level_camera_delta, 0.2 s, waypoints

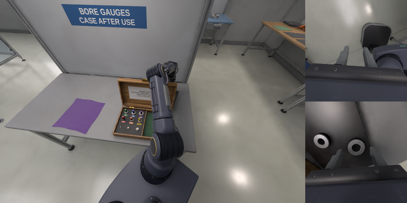R 148 691 715, 0 100 0, 66 0 75, 70. L -438 436 -188, 0 100 0, 63 0 77, 36. Base. Head -51 51. Camera 789, 0 78 62, 100 0 0

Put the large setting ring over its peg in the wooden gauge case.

R500520501500501500500 L500500499500499500500 B500500500
